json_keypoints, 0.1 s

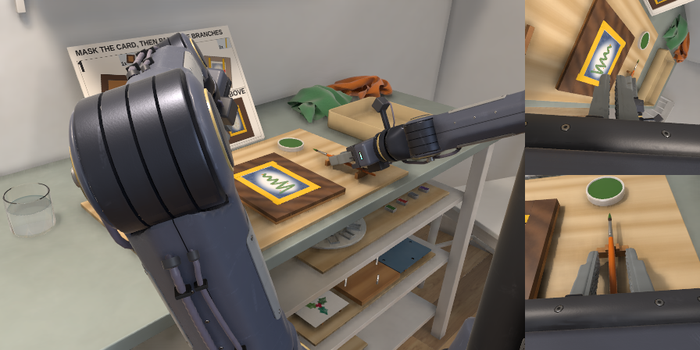R 594 -217 32, 81 28 -51, 32 -95 -1, 30. L 468 109 191, 56 -50 -66, 49 -44 75, 6. Base. Camera -265 373 506, 81 -37 -45, -41 -91 3
{"right": {"points": [496.4, -250.7, 93.5, 585.8, -193.6, 32.3, 601.9, -240.6, 32.0]}, "left": {"points": [400.8, 168.9, 270.2, 474.5, 103.0, 200.9, 461.6, 114.4, 181.3]}, "base": [0.0, 0.0, 0.000]}

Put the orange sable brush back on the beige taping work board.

{"right": {"points": [490.9, -252.3, 116.5, 580.5, -195.2, 55.4, 596.6, -242.2, 55.2]}, "left": {"points": [401.0, 169.5, 270.3, 475.0, 103.1, 201.7, 461.1, 115.3, 180.7]}}
